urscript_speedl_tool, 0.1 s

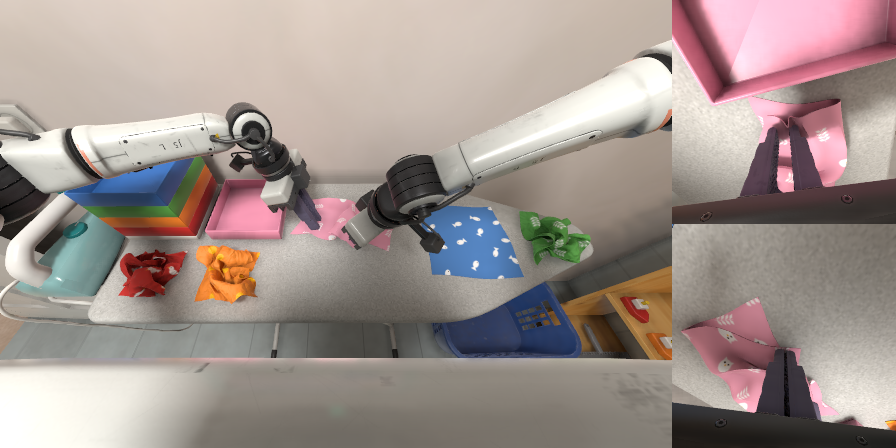R 48 448 278, -20 94 28, -77 2 -64, 2. L -53 447 323, 34 94 -5, 12 1 99, 15. Base. Head 0 55. Camera 1344, 0 82 58, 100 0 0

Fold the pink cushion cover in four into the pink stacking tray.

speedl(in_tool([0.000, 0.000, 0.000, 0.00, 0.00, 0.00]), a=5) # right
rq_move(253) # right
speedl(in_tool([0.000, 0.000, 0.000, 0.00, 0.00, 0.00]), a=5) # left
rq_move(232) # left
set_base([0.000, 0.000, 0.00])
set_head([0.00, 0.00])
